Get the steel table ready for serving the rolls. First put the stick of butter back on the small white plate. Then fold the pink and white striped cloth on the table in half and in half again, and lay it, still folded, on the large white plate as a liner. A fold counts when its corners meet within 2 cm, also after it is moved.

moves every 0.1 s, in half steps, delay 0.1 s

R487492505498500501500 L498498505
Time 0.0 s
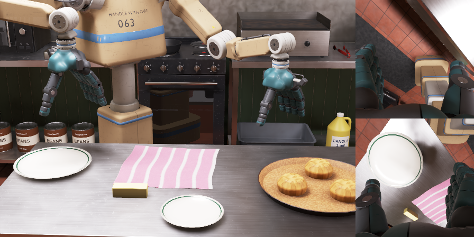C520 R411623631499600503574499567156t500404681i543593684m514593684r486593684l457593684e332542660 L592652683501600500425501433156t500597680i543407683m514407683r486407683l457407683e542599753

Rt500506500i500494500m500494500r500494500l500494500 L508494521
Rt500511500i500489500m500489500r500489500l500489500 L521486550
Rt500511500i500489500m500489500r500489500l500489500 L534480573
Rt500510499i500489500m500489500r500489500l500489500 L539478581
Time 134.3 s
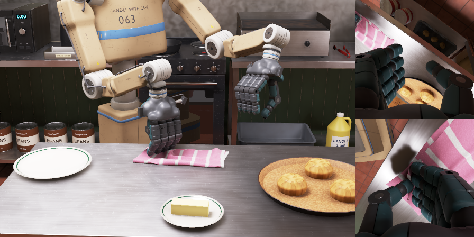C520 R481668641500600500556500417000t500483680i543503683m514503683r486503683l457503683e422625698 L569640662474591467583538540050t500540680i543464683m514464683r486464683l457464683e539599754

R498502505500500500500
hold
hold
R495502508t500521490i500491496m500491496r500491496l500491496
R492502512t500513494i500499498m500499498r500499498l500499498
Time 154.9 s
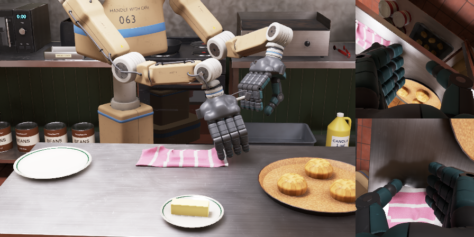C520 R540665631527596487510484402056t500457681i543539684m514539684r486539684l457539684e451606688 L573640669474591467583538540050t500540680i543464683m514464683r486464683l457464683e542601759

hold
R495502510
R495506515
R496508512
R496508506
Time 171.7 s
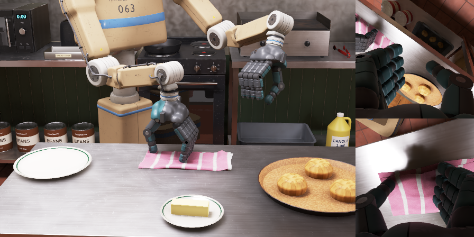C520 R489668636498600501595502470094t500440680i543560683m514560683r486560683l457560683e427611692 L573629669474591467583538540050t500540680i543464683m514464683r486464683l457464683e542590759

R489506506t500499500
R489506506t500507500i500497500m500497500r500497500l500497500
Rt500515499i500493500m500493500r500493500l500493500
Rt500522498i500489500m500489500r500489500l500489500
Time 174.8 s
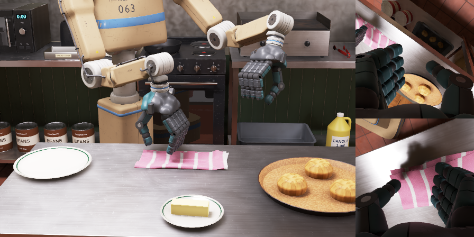C520 R481661638498600501592502460079t500451680i543555684m514555684r486555684l457555684e422614695 L573629669474591467583538540050t500540680i543464683m514464683r486464683l457464683e542591759

R476498505499532498500
R474500505500532500500
R477498507500530500500
R478498508501530497500
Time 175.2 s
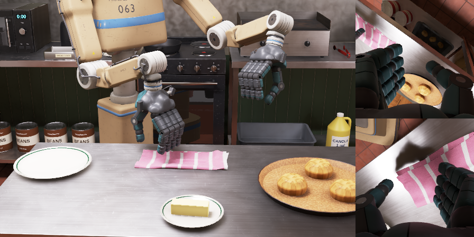C520 R476660639499600500579501439098t500437680i543561684m514561684r486561684l457561684e418615696 L573629669474591467583538540050t500540680i543464683m514464683r486464683l457464683e542591759

R479500508501526497500
R482500505499520498500
R491500504500512500500
hold
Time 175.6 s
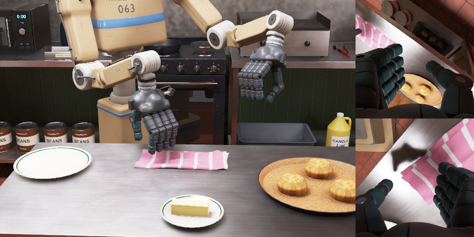C520 R472660639501600500567500425099t500436680i543561684m514561684r486561684l457561684e413617697 L573629669474591467583538540050t500540680i543464683m514464683r486464683l457464683e542590759

hold
R499498503
Rt500503500i500497500m500497500r500497500l500497500 L494500500
R500498504497498499500t500509500i500491500m500491500r500491500l500491500 L480506493498502501500
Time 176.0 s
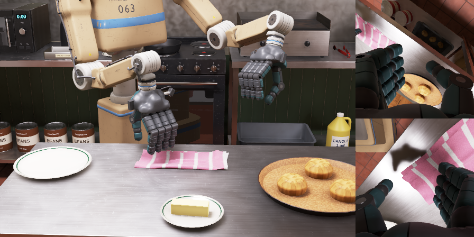C520 R472660639500600500566500425099t500436680i543561684m514561684r486561684l457561684e413616697 L573629669474591467583538540050t500540680i543464683m514464683r486464683l457464683e542590759

R501500504497500497500t500512500i500488500m500488500r500488500l500488500 L464516484496506501500
R504502505496500495500t500512500i500488500m500488500r500488500l500488500 L452524475496508500500
R504500505496500495500t500512500i500488500m500488500r500488500l500488500 L445528467496508500500
R504500505495500498500t500512500i500488500m500488500r500488500l500488500 L444528466494508500500
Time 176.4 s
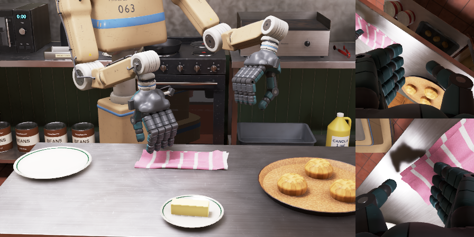C520 R473660640502600498566497425078t500446680i543549684m514549684r486549684l457549684e413617699 L565634664472590466585540535050t500540680i543464683m514464683r486464683l457464683e537593757

R503500503495500498500t500512500i500490500m500490500r500490500l500490500 L445528467494508500500
R504500505496500495500t500505500i500495500m500495500r500495500l500495500 L446530469494508500500
R504500505496500495500t500505500i500497500m500497500r500497500l500497500 L445528467494508500500
R507500506497500497500t500501500i500499500m500499500r500499500l500499500 L443528468494508500500
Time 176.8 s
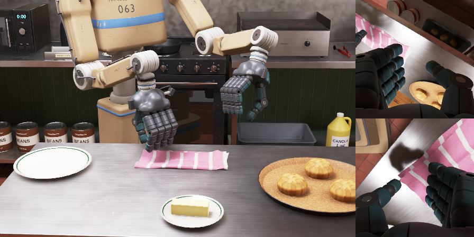C520 R474660640505600495566493425058t500455681i543539684m514539684r486539684l457539684e413618701 L554640656469588464587541528050t500539680i543464683m514464683r486464683l457464683e529595752

R507500506495500498500t500507498i500497499m500497499r500497499l500497499 L444528470494508500500
R504500505494498496500t500503500i500499500m500499500r500499500l500499500 L444530470492510501500
R505500507496498495500t500505500i500498500m500498500r500498500l500498500 L444530470492510501500
R507500506497500497500t500509498i500496499m500496499r500496499l500496499 L444528470494508500500
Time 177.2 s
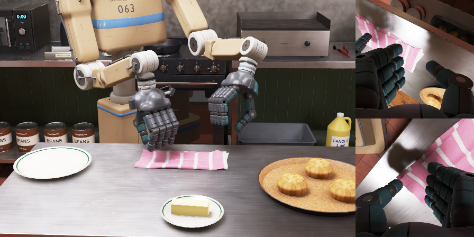C520 R475661640508599492566488426053t500459680i543537683m514537683r486537683l457537683e413618704 L542648648466586463588543520050t500539680i543464683m514464683r486464683l457464683e522596748

R506500504495500498500t500501500i500501500m500501500r500501500l500501500 L444526472494508500500
R504500505495500498500i500501500m500501500r500501500l500501500 L450524476494508500500
R505502507497500497500t500497501 L459522481496506500500
R504512505 L471522492
